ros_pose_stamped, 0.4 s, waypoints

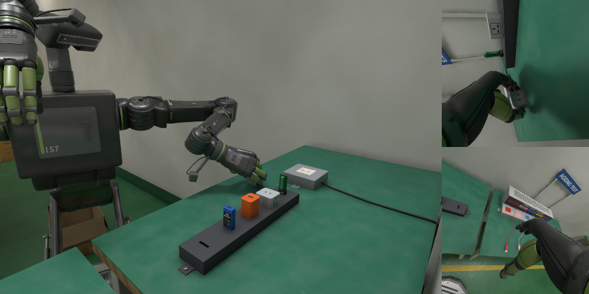R 421 -20 285, 0 0 -100, 100 0 0, 96, tips 15 -12 123, 21 106 124, 4 106 125, -13 107 122, -28 104 102. L 313 514 24, -30 72 -62, -92 -39 -1, 40, tips 15 -17 124, 24 -73 125, 6 -72 126, -10 -40 66, -21 -39 59. Base. Camera 966 71 358, -86 43 -28, 44 90 1
right_pose: {position: {x: 0.4208, y: -0.0199, z: 0.2849}, orientation: {x: 0.707, y: 0.707, z: -0.001, w: 0.000}}
right_gripper: {position: 0.0960}
right_thumb: {thumb_x: 0.0149, thumb_y: -0.0120, thumb_z: 0.1231}
right_index: {index_x: 0.0211, index_y: 0.1057, index_z: 0.1242}
right_middle: {middle_x: 0.0039, middle_y: 0.1063, middle_z: 0.1253}
right_ring: {ring_x: -0.0125, ring_y: 0.1067, ring_z: 0.1216}
right_little: {little_x: -0.0282, little_y: 0.1044, little_z: 0.1022}
left_pose: {position: {x: 0.3129, y: 0.5143, z: 0.0238}, orientation: {x: -0.753, y: 0.496, z: 0.359, w: 0.242}}
left_gripper: {position: 0.0403}
left_thumb: {thumb_x: 0.0153, thumb_y: -0.0173, thumb_z: 0.1244}
left_index: {index_x: 0.0235, index_y: -0.0729, index_z: 0.1255}
left_middle: {middle_x: 0.0060, middle_y: -0.0723, middle_z: 0.1257}
left_ring: {ring_x: -0.0098, ring_y: -0.0399, ring_z: 0.0662}
left_little: {little_x: -0.0211, little_y: -0.0393, little_z: 0.0593}
base: {forward: 0.0000, left: 0.0000, turn_left: 0.000}

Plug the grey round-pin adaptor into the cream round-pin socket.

left_pose: {position: {x: 0.3129, y: 0.5142, z: 0.0240}, orientation: {x: -0.753, y: 0.496, z: 0.359, w: 0.242}}
left_gripper: {position: 0.0226}
left_thumb: {thumb_x: 0.0152, thumb_y: -0.0227, thumb_z: 0.1236}
left_index: {index_x: 0.0236, index_y: -0.0684, index_z: 0.1246}
left_middle: {middle_x: 0.0060, middle_y: -0.0669, middle_z: 0.1241}
left_ring: {ring_x: -0.0098, ring_y: -0.0398, ring_z: 0.0662}
left_little: {little_x: -0.0217, little_y: -0.0391, little_z: 0.0592}
